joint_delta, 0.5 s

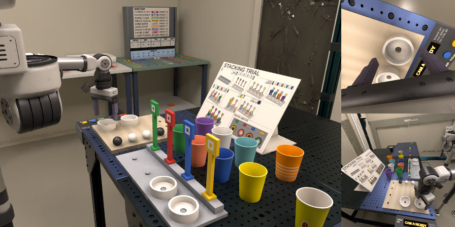R joints -106 96 94 100 85 85 156, 528 427 74, 0 0 -100, -50 86 0, 92. Torso joints 607. Base. Camera 214 -676 492, 47 81 -35, 87 -49 1

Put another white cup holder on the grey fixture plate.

R502480524499524480498500 B500500500
